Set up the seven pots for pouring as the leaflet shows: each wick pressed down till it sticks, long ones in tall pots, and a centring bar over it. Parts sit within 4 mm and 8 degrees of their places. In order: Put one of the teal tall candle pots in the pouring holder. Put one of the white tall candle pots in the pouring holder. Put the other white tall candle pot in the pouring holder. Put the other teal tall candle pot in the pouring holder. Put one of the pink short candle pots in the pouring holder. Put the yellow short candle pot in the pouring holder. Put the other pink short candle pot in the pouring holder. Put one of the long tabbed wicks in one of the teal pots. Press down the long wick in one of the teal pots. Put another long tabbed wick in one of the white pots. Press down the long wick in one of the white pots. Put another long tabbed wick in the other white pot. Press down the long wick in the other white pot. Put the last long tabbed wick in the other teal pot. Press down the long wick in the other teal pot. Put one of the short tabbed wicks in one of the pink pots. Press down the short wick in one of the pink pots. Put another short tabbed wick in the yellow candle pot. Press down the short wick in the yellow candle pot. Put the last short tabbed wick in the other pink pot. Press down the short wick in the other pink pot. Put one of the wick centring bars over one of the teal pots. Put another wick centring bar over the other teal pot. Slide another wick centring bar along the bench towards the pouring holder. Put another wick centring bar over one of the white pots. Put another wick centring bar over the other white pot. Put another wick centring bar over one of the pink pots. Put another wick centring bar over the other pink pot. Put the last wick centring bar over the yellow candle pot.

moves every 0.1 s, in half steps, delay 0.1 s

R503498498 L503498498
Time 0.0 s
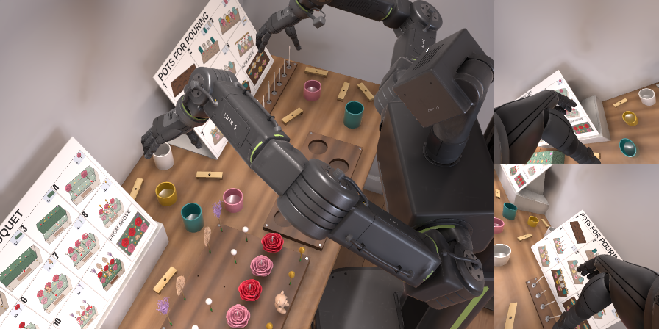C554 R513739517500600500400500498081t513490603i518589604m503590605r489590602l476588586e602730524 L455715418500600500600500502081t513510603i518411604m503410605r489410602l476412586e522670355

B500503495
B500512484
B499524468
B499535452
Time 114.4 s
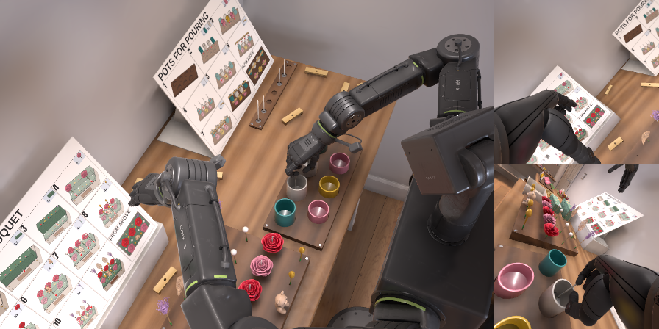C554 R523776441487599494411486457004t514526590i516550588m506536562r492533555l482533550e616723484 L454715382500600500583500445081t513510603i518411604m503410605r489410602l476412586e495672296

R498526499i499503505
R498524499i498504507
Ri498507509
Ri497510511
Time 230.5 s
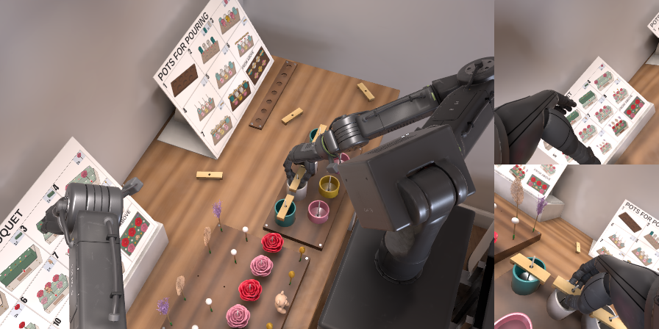C554 R522779440490598483409497541014t513526604i520552605m505552605r492536548l482534544e615704444 L426696357500600500583500444081t513510603i518411604m503410605r489410602l476412586e466652271

Ri499494498m500494498
Rt501512496
Rt501511497m500495498r500500499
hold
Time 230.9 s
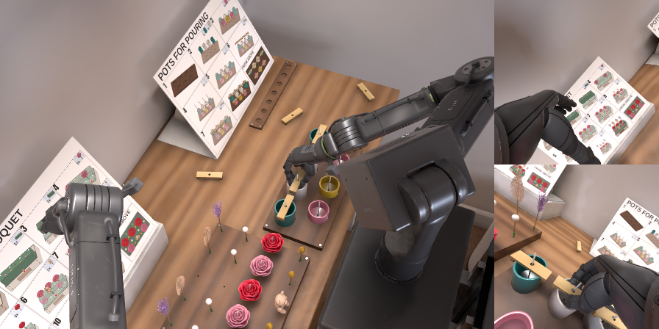C554 R522780440490598483409497541014t513526604i520552605m505552605r492536548l482535543e615704444 L426696357500600500583500444081t513510603i518411604m503410605r489410602l476412586e466652271

Rt501508498i499496499m500496499
R501500498t500503500i500499500m500499500
Rt500499500i500501500m500501500r500500501
Ri500501500m500501500
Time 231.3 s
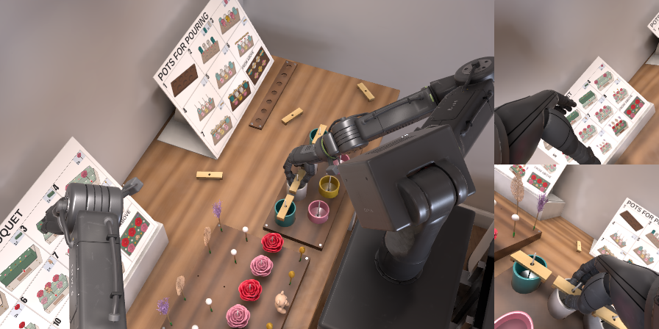C554 R522780440490598483409497541015t513525605i520553605m505553605r492536547l482535543e615704444 L426696357500600500583500444081t513510603i518411604m503410605r489410602l476412586e466652271

Rt500499500i500502500m500502500
Rt500498500i500503500m500503500
Rt500497500i500503500
R502490496
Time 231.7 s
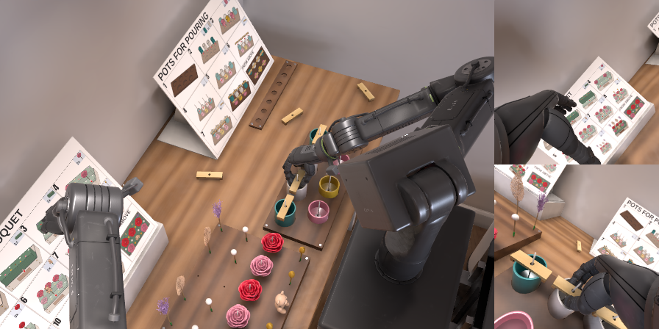C554 R522780440490598483409497541019t513523605i520555605m505555605r492536548l482535543e615704444 L426696357500600500583500444081t513510603i518411604m503410605r489410602l476412586e466652271

R502478496m500502500
R502456496
R501442498r500500501l500500502
R501442498r500497503l500500503
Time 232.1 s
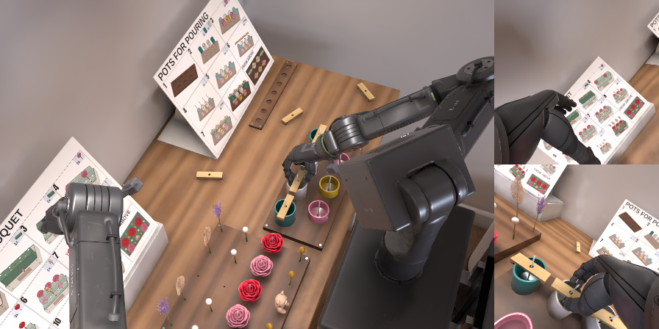C554 R522776440490598483409497541023t513521605i520557605m505557605r492536548l482535543e617702443 L426696357500600500583500444081t513510603i518411604m503410605r489410602l476412586e466652271

R502454496i500501500r500498504l500499503e515492487
R502472496r500499502l501498505e512500490
Rr500500502l501498503
Rr500500502
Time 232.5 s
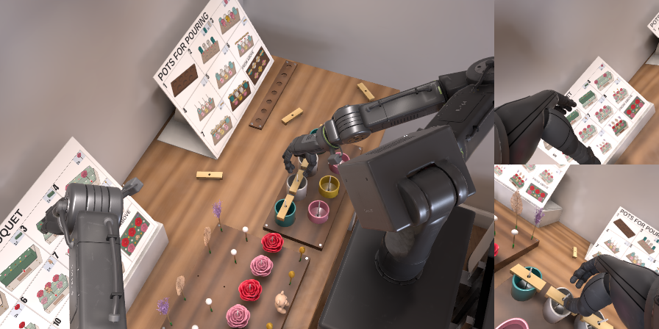C554 R522769440490598484409497541024t512521605i520558605m505557605r492534551l482534548e619702441 L426695357500600500583500444081t513510603i518411604m503410605r489410602l476412586e466652271

Rl500500501
Rr500500502l500500501
Rl500500501
R498492499t500494500i500505500m500506500r500500502
R498478499t500489500i500511500m500511500
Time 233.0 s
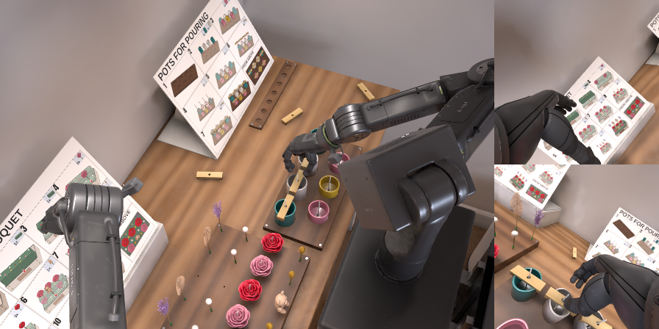C554 R522768440490598483409497541025t512520605i520558605m505558605r492534554l482533550e619702441 L426696357500600500583500444081t513510603i518411604m503410605r489410602l476412586e466652271

R480472504503496499500t500484500i500516500m500516500
R452476512505490498500t500482500i500518500m500518500
R420496521508486497500t500481500i500518500m500518500
R397522527509482496500t500485499i500514499m500515500
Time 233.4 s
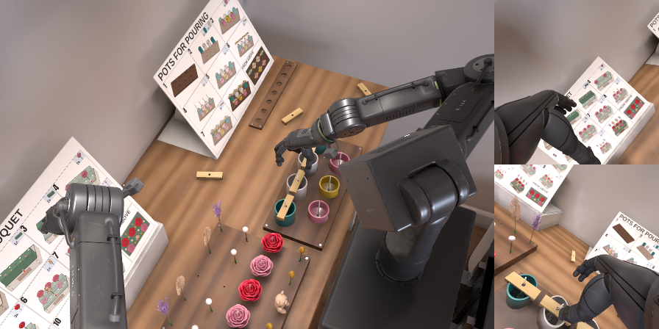C554 R514765442492599486407497536072t512497605i520582606m505581605r492534555l482533550e613701446 L426695357500600500583500444081t513510603i518411604m503410605r489410602l476412586e466652271

R387544529509480496500i500508499
R385554530511478496500
R385556530511478496500
R385556530513480497500
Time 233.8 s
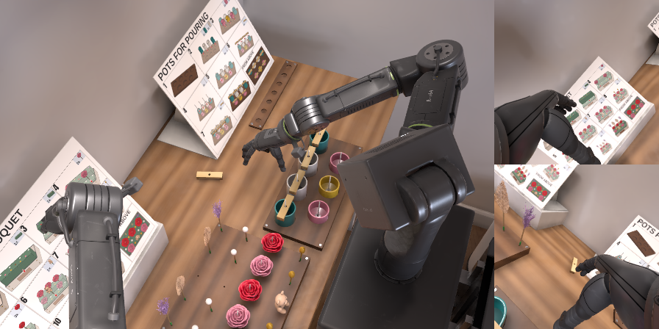C554 R497773447496599489403499525081t512492604i520587605m505588605r492534555l482533550e591703457 L426696358500600500583500444081t513510603i518411604m503410605r489410602l476412586e466652271

R385558530513480497500e356514529
R385558530513480497500
R387556529513478497500
R392554529513480497500
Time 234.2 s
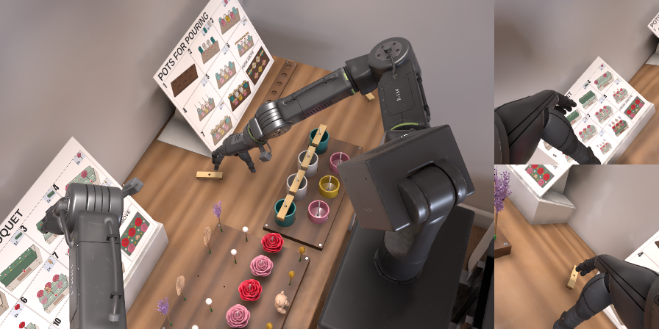C554 R477783453499600495401500513081t512492604i520587605m505588605r492534555l482533550e567705461 L426696357500600500583500444081t513510603i518411604m503410605r489410602l476412586e466652271

R410548524512482499500
R436540517
R464528509505494503500
hold
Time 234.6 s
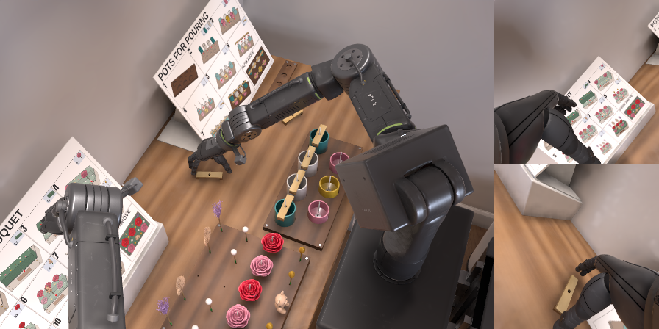C554 R465791456500600499400500505081t512492604i520587605m505588605r492534555l482533550e552708459 L426696357500600500583500444081t513510603i518411604m503410605r489410602l476412586e466652271

R497506501
R500500500502500501500
hold
hold
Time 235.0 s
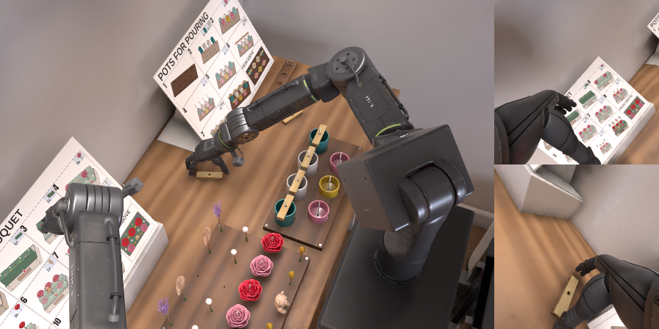C554 R464791456500600500400500505081t512492604i520587605m505588605r492534555l482533550e552709459 L426696357500600500583500444081t513510603i518411604m503410605r489410602l476412586e466652271

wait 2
R503506499
R505512498
R505520498
R504520497
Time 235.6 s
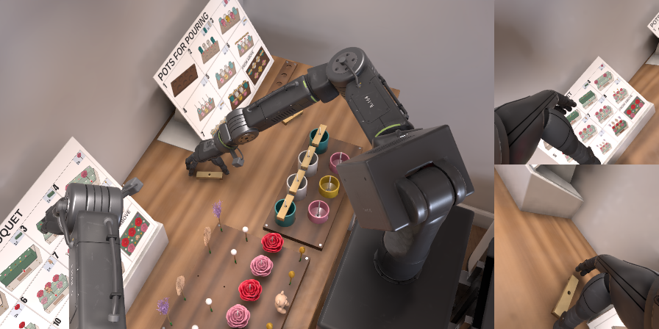C554 R464793457500600500400500505081t512492604i520587605m505588605r492534555l482533550e551710459 L426695357500600500583500444081t513510603i518411604m503410605r489410602l476412586e466652271

R501516498
hold
hold
hold
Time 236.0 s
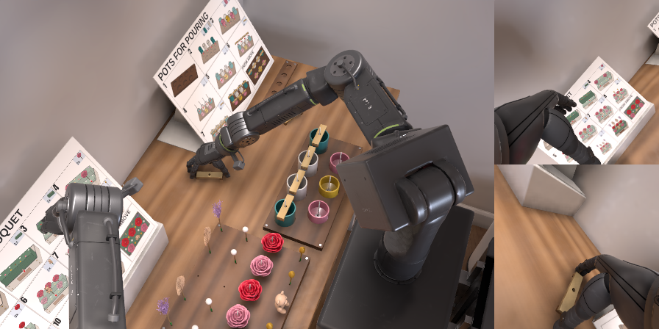C554 R464796457500600500400500505081t512492604i520587605m505588605r492534555l482533550e551711459 L426696357500600500583500444081t513510603i518411604m503410605r489410602l476412586e466652271

hold
Rt500507501i500493501m500494500
R502500496m500490500
Ri500494500m500495500
Rt500504500i500496500m500495500
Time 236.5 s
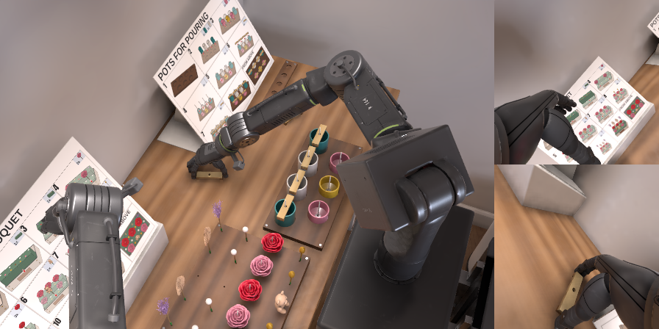C554 R464796457500600500400500505070t513498605i520580606m505580605r492534555l482533550e551711459 L426696357500600500583500444081t513510603i518411604m503410605r489410602l476412586e466652271

Rt500501500i500499500m500499500
Rt501514501i499494501m500492500r500500499l500500499
Rt501530499i499486501m500485499r500500497l500500498
Rt502538496i499481501m500480498
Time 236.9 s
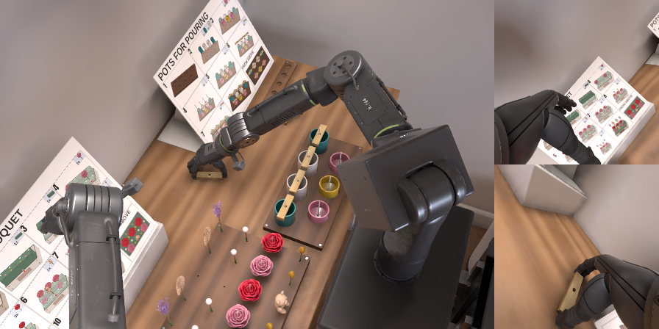C554 R464796457499600500400499505065t513501605i520579606m505579605r492534554l482533549e551711459 L426696357500600500583500444081t513510603i518411604m503410605r489410602l476412586e466652271

Rt501535496i499482500m500482497l501500498
R503496499t502533496m500482498r500500498l501500498
R503484499r500500498e493486501
R506466496500498500500t502532497i499484500m499483498r500500498l500500498e504474504
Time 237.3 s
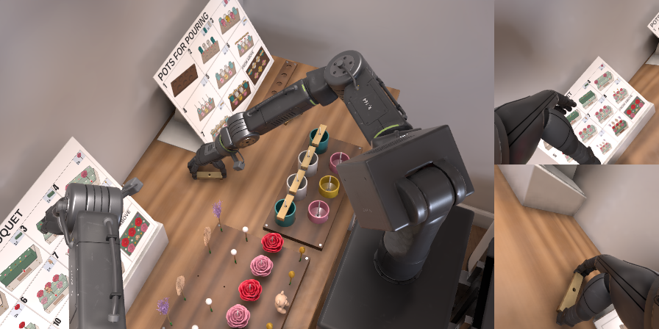C554 R465795457500600500400500505064t513502605i520578606m506578605r492534551l483533547e551711459 L426696357500600500583500444081t513510603i518411604m503410605r489410602l476412586e466652271

R516434490500492500500t501530497i499485500m499484498r500500498l500500498e522464509
R533412483501486498500t501529497r500500498
R557406470499474497500i499486500m500485498r500500498l500500498
R580416460499464497500t501528498r499501498
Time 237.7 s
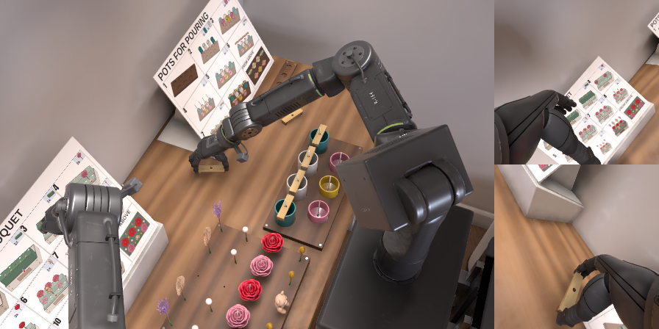C554 R470781454500600501400500496064t513501605i520578606m505578605r492534549l482533544e558704461 L426696357500600500583500444081t513510603i518411604m503410605r489410602l476412586e466652271

R597438450498456499500t501527498i499487500m500486498l500501499
R605454447498452499500t501525499i499488501m500487499
R607466446498450499500t501523499r500501499
R607468446499450497500t501522499i500489500m500488499l500501499
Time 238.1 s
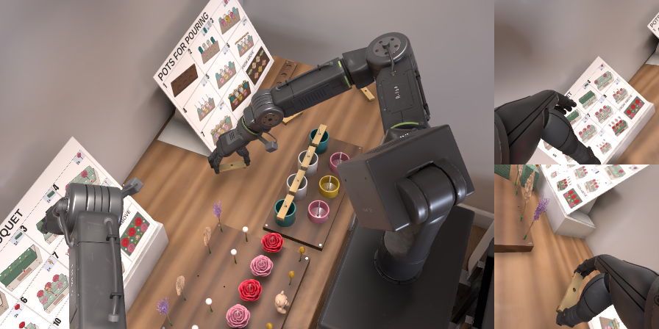C554 R485774447500600501404501473064t513501605i520578606m505578605r491535548l482534544e575702461 L426695357500600500583500444081t513510603i518411604m503410605r489410602l476412586e466652271

R605470445499450497500i500489500r500501499
R607470446499450497500t501523499r500501499
R607472446499450497500
R607472446499450497500t500520500i499490501m500489499
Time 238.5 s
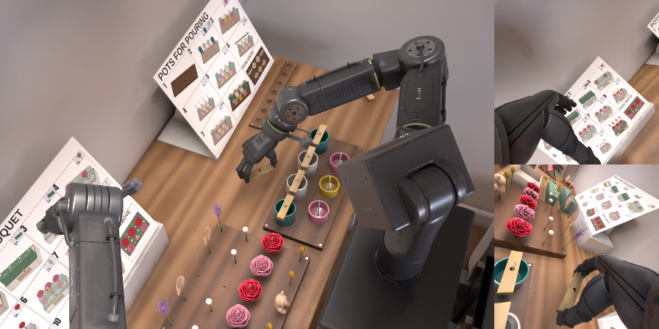C554 R503769439501600501415501447065t513501605i520578605m505578605r492536547l482535543e591702457 L426696357500600500583500444081t513510603i518411604m503410605r489410602l476412586e466652271

R607472446499450497500t500519500i499491501m499490499
R607472446499450497500t500518500e578510461
R606480448499450497500e576510460
R602492448499452497500t501521500e570512459
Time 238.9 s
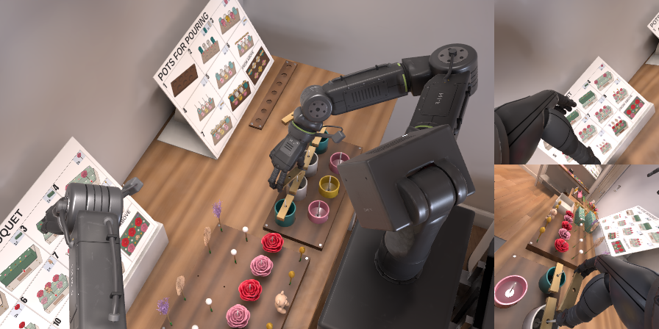C554 R523765429501600502436502423065t512501605i520578606m505578605r492536547l482535543e605704451 L426695357500600500583500444081t513510603i518411604m503410605r489410602l476412586e466652271

R589524455499458497500
R569552465499468497500i500490501m500489500
R545564478499480497500m500489499
R524556487498490499500t501522499m500488499
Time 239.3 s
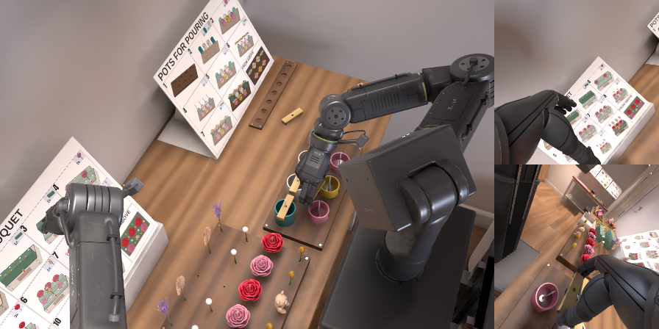C554 R533773424502600502450502413065t512501605i520578606m505578605r492536547l482535543e611704447 L426695357500600500583500444081t513510603i518411604m503410605r489410602l476412586e466652271

R510536494t501524499i499488500m500487499
Rt501525499
hold
hold
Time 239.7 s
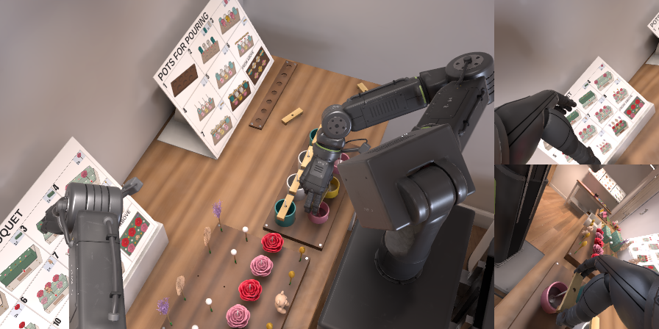C554 R534776424502600501451502413064t512501605i520578606m505578605r492536547l482535543e611704448 L426696357500600500583500444081t513510603i518411604m503410605r489410602l476412586e466652271

R501498498t501523499i500489501m500488499
hold
R501498498504496502500t501521500i500490501m500489499
R503500495506488505500
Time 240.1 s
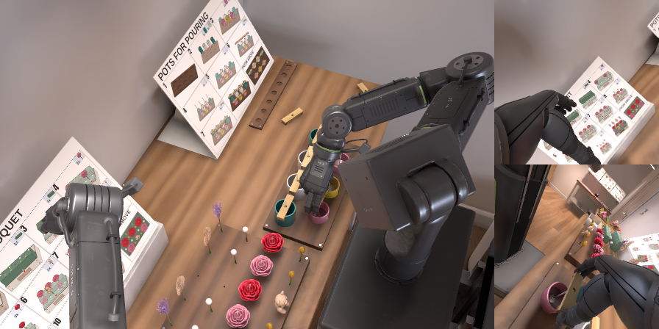C554 R534776424501600502452502413065t512501605i520578606m505578605r492536547l482535543e610704448 L426696357500600500583500444081t513510603i518411604m503410605r489410602l476412586e466652271

R506504492507486508500t501523499m500488499
R505508494
R503516495503494504500t501525499i499489500
R501524498
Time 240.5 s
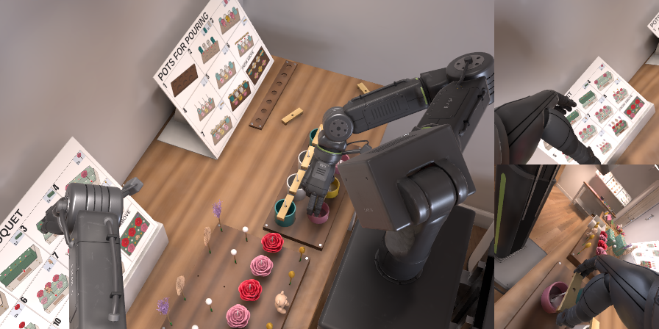C554 R534777423498600505457503410065t512501605i520578606m506578605r492536547l482535543e611704448 L426695357500600500583500444081t513510603i518411604m503410605r489410602l476412586e466652271

R501532498
R501536498t501523499
R501534498
R501528498t501521500i499490501m499489499
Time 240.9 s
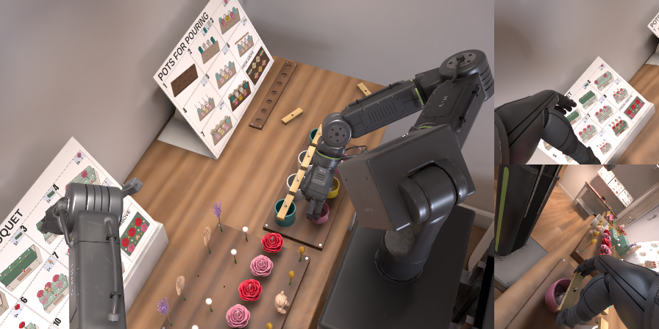C554 R534783423498600505458503409064t512501605i520578606m505578605r492536547l482535543e607704450 L426696357500600500583500444081t513510603i518411604m503410605r489410602l476412586e466652271

R502520496i499491501
Rt501520500m500490499
Rt501521499m500489499
R501500498t501523499i500489500m500488499
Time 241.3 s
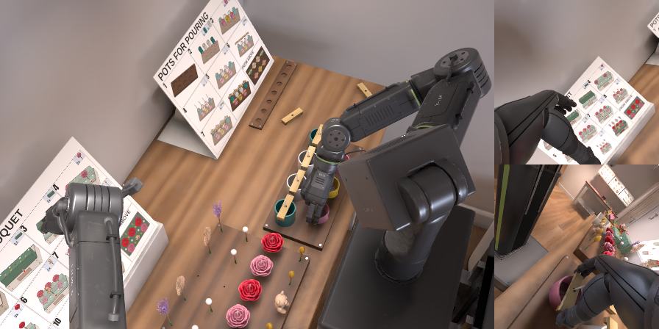C554 R534786423497600505458503409065t512501605i520578606m505578605r492536547l482535543e606704450 L426696357500600500583500444081t513510603i518411604m503410605r489410602l476412586e466652271

Rt501524499
hold
Rt501517500i499492500m500491499
Rt500506501i500497501m500497500
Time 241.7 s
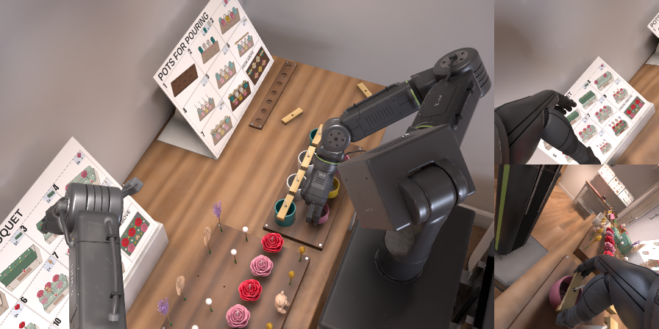C554 R534786423498600505458503409065t512501605i520578605m505578605r492536547l482535543e606704451 L426696357500600500583500444081t513510603i518411604m503410605r489410602l476412586e466652271

R501500498t500499500i500501500m500501500
Rt500499500i500501500m500501500
Rt500499500i500502500m500502500
Rt500498500i500502500m500502500
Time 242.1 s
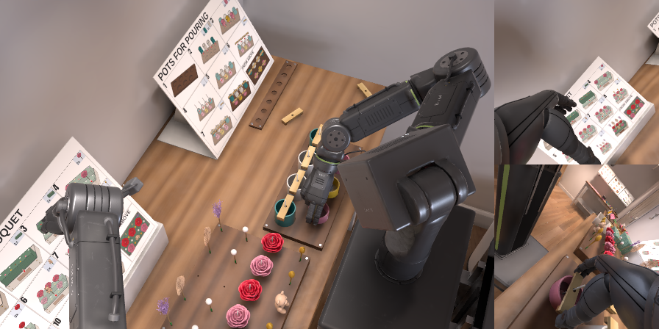C554 R534786423498600505458503409069t512498605i520580605m505580605r492536547l482535543e606704451 L426696357500600500583500444081t513510603i518411604m503410605r489410602l476412586e466652271

Rt500495500i500506500m500507500r500499501l500500501
Rt500495499r500498503l501498502
R502496496r500499505l500499503
R502484496t500498500r500499504l501498504
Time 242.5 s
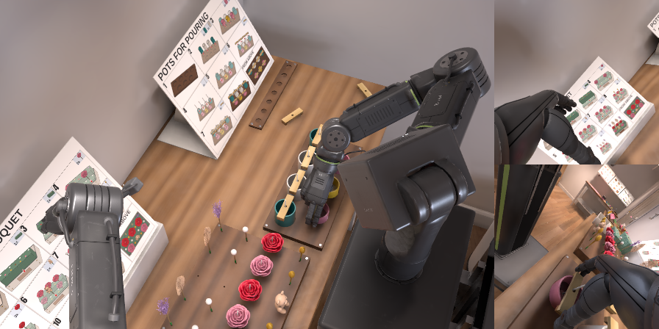C554 R534786423498600505458503409080t512494604i520586605m505586605r492534549l482533544e606704451 L426696357500600500583500444081t513510603i518411604m503410605r489410602l476412586e466652271

R501464498l500499505
R499430502500502500500r500501503
R494404513500504500500r500501503
R477404542498514499500
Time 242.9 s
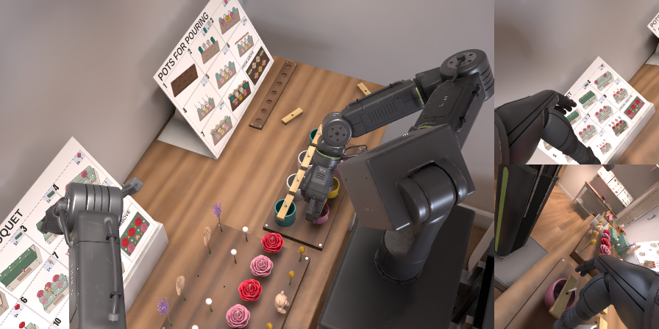C554 R534777424498600505457503410081t512492604i520586605m505587605r492535553l482532549e610703448 L426696357500600500583500444081t513510603i518411604m503410605r489410602l476412586e466652271

R461422574495524497500l500500501
R446446600493532496500r500499501
R442462607493534496500
R453480586496526498500
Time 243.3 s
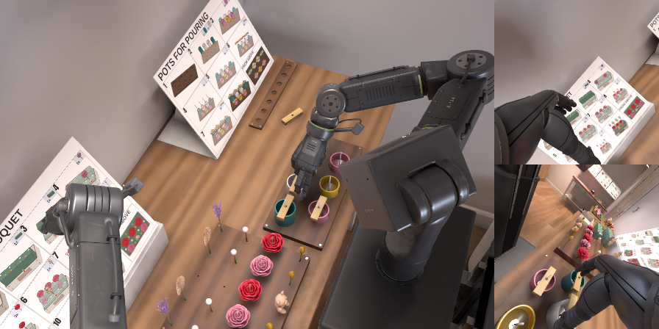C554 R525766440500600501442501419081t512492604i520586605m505587605r492534555l482532550e608703449 L426696357500600500583500444081t513510603i518411604m503410605r489410602l476412586e466652271

R469494558498518499500
R486502529500510500500
R495502511
hold
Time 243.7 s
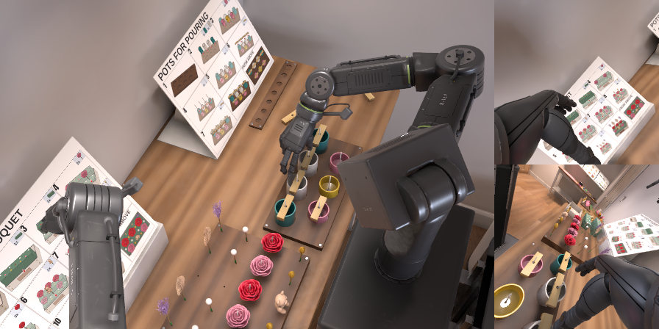C554 R522766445501600500437501422081t512492604i520586605m505587605r492534555l482532550e605703451 L426695357500600500583500444081t513510603i518411604m503410605r489410602l476412586e466652271

hold
hold
hold
B496495500
B488485500
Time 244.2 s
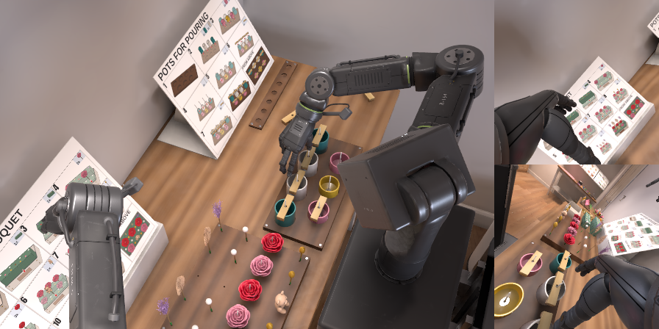C554 R522766446501600501437501422081t512492604i520586605m505587605r492534555l482532550e605703452 L426696357500600500583500444081t513510603i518411604m503410605r489410602l476412586e467652271

B479474500
B471465500
B465458501
B461453501
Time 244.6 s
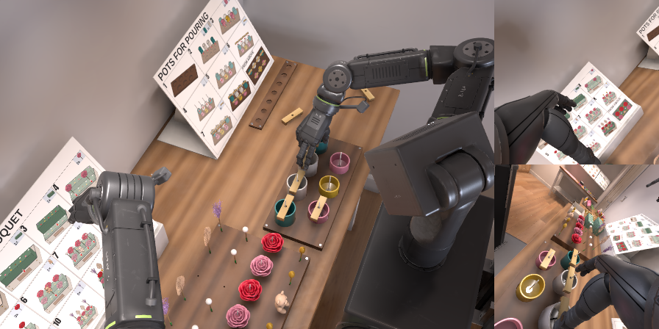C554 R539766453501600501437501422081t512492604i520586605m505587605r492534555l482532550e621703459 L442695365500600500583500444081t513510603i518411604m503410605r489410602l476412586e483652279

B460451501
B460451500
B462453500
B466458500
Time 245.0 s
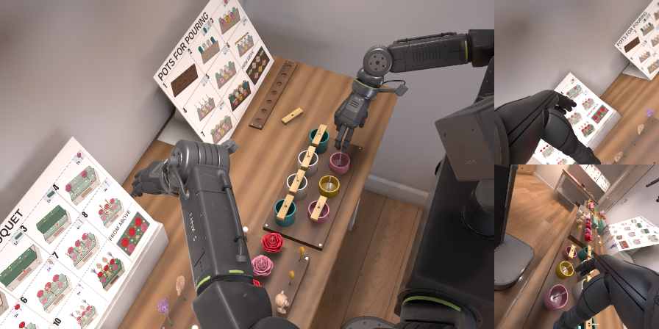C554 R562766466500600500437501422081t512492604i520586605m505587605r492534555l482532550e644703472 L466695377500600500583500445081t513510603i518411604m503410605r489410602l476412586e506652291

B471465501
B478474501
B487484500
hold
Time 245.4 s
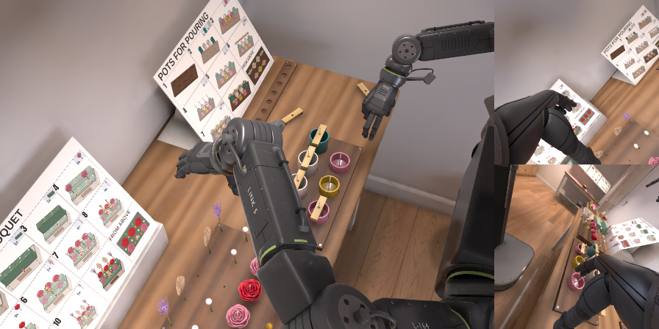C554 R576766473500600500437500422081t512492604i520586605m505587605r492534555l482532550e657703479 L480695384499600500583500445081t513510603i518411604m503410605r489410602l476412586e520652297

hold
hold
hold
hold
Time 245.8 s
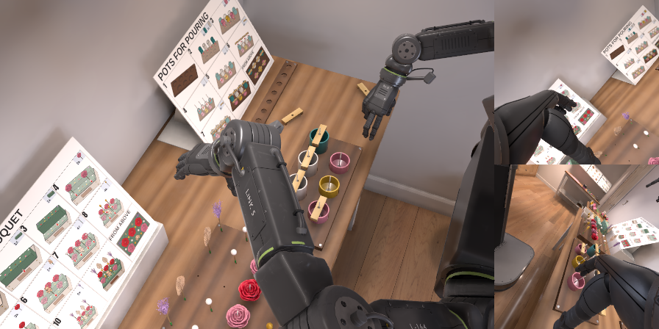C554 R575766472501600501437501422081t512492604i520586605m505587605r492534555l482532550e658703479 L478696384500600500583500445081t513510603i518411604m503410605r489410602l476412586e520652298

hold
hold
hold
R498498508500502500500t500502500m500499500
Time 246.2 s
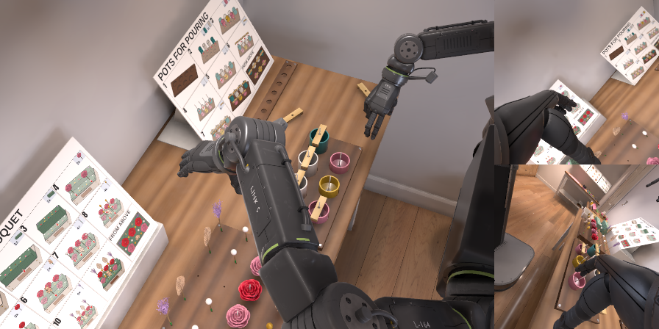C554 R576766473500600500437501422081t512492604i520586605m505587605r492534555l482532550e658703479 L480695384500600500583500445081t513510603i518411604m503410605r489410602l476412586e520652298

R502500523500506500500t500508500i500494500m500493500
R505514556500514500500t500513500i500489500m500488500 L504498497
R506530586500520500500t500513500i500489500m500488500
R506544608500526500500t500513500i500490499m500488500
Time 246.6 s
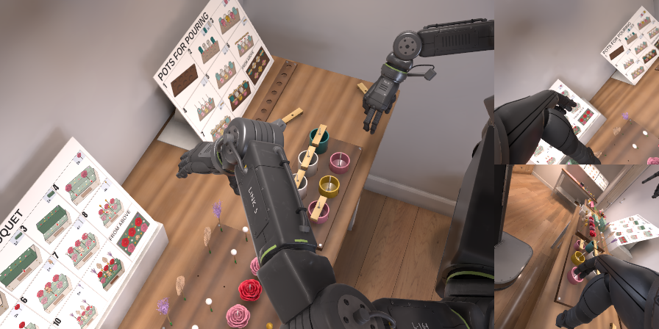C554 R576768480501600500433500426060t513504604i520576606m505576605r492534555l482532550e657703479 L480695384500600500583500445081t513510603i518411604m503410605r489410602l476412586e520652298

R505552619502528501500t500513500i500489500m500488500
R505554623502530501500t500506500i500489500m500488500
R506556626503530499500t500504500i500495500m500495500
R508554627503530499500t500503500i500495500m500496500
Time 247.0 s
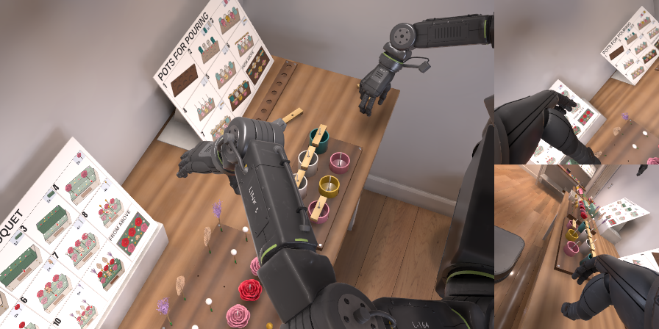C554 R577777501500600499421500438038t513514604i520564605m505563605r492534555l482532550e650703482 L479695384500600500583500445081t513510603i518411604m503410605r489410602l476412586e520652298

R508554627504530500500i500498500
R505552623504528500500t501515497i499492499m500492498r500500499l501501498
R504550616504526502500t501500500i500499500m500499500r500500501l501500500
R503544589502520501500t500499500
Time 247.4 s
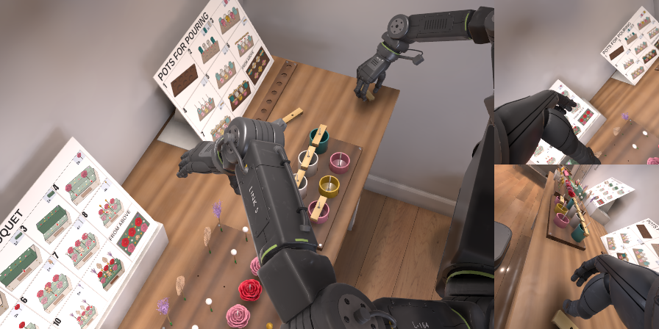C554 R578786522500600499412500452023t513523603i519559605m505559604r492534555l482533549e637705486 L480695384500600500583500445081t513510603i518411604m503410605r489410602l476412586e520652298

R503536557502514501500r500500501l500500501e444538505
R502522528503508499500e474528498
Re489516499
hold
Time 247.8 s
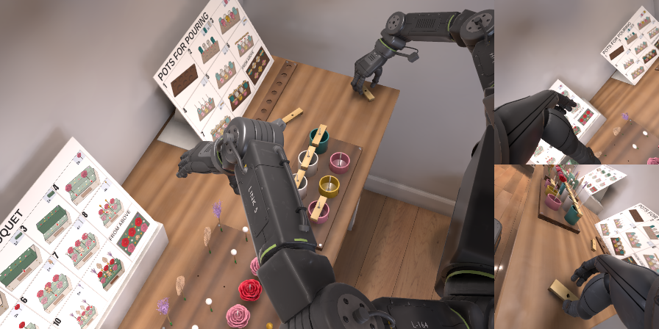C554 R578791529500600500410500457032t513517604i520562605m505561605r492534556l482533550e630710487 L479696384500600500583500445081t513510603i518411604m503410605r489410602l476412586e520652297

hold
hold
R501504498
R503510499501502503500
R503516499
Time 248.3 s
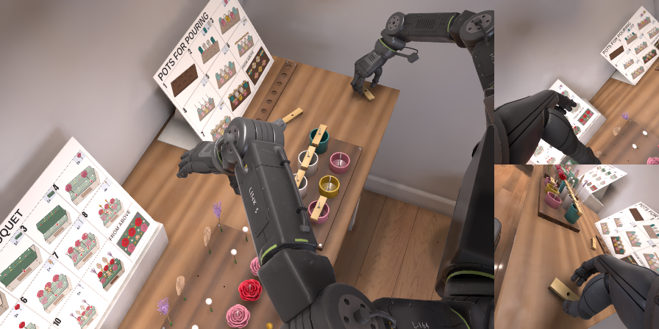C554 R578792529501600500409500458032t513517604i520562605m505561605r492534556l482533550e630711487 L479695384500600500583500445081t513510603i518411604m503410605r489410602l476412586e520652298

R503516499
R501512498
hold
hold
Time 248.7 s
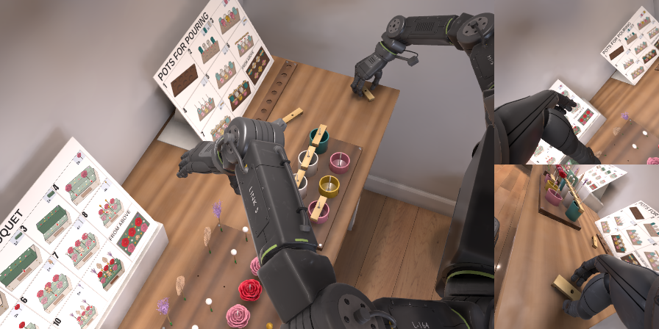C554 R578794530499600500409499458032t513517604i520562605m505561605r492534556l482533550e629712487 L480695384500600500583500445081t513510603i518411604m503410605r489410602l476412586e520652298

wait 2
R502498496t500505500i500495500m500495500
R502500496e500510500
Ri500495500m500495500e500510500
Rt500503500i500494500m500495500
